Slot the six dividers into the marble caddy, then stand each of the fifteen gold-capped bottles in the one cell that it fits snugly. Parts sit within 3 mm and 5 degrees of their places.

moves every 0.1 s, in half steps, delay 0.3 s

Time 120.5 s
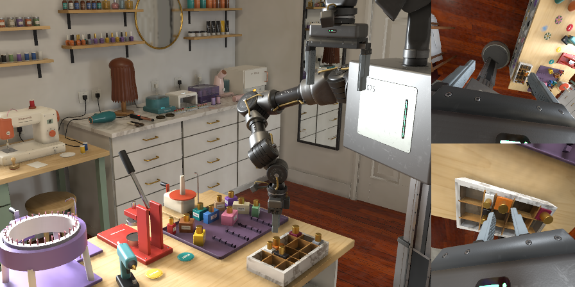C517 R548688624500600500524500597033e532589677 L561540496501600500426500568110e622472469

R395514544
R395518544
R395518544
R395520544
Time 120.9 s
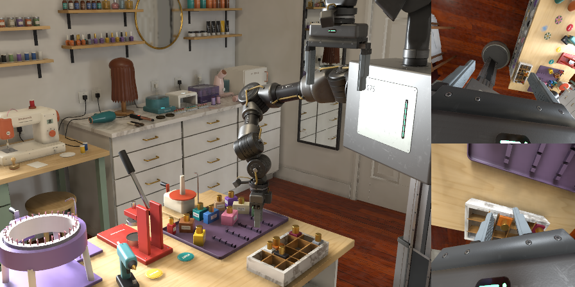C517 R531687631501600500524500597040e534582682 L560540496500600500426500568110e622472469

R397520543
R397520543
R399520542
R403518540
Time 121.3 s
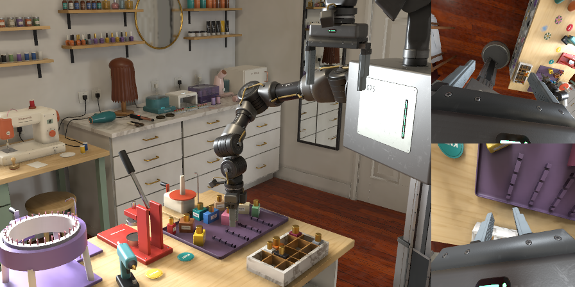C517 R510691640501600500525500597040e533581681 L560540496500600500426500568110e622472469

R418512534
R439506525
R462504516
R482500506
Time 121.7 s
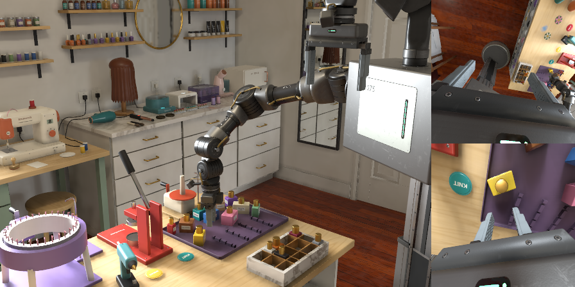C517 R489695649501600499524500597040e528584674 L560540496500600500426500568110e622472469

R496500502
hold
R502500501502500501500
hold
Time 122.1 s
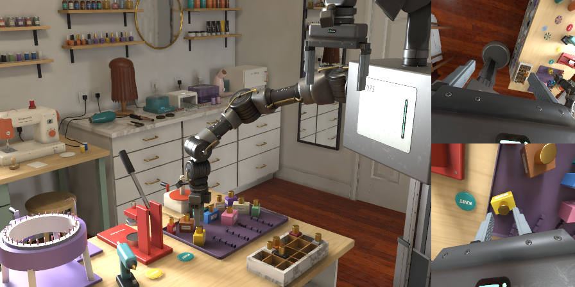C517 R480696652501600500524500597040e524586668 L560540496501600500426500568110e622472469

hold
R500520500
R502538501
R503546500
